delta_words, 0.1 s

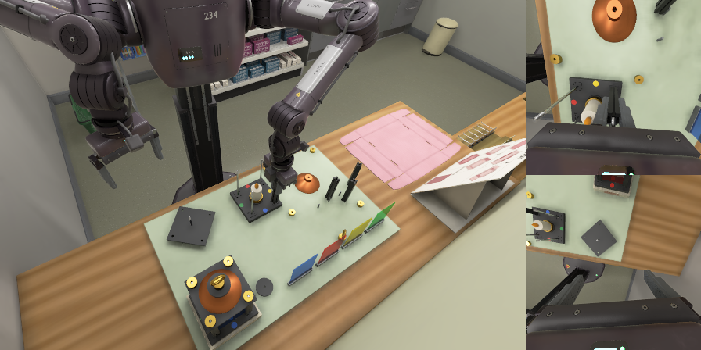R -265 495 404, 0 100 0, -66 0 -75, 110. L 85 711 515, 0 100 0, 54 0 -84, 16. Base. Camera 818, 4 78 62, 100 -6 0

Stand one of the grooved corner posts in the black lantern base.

R right 0 L left 1 down 1 near 1 tipaway 0 open 12 B500500500
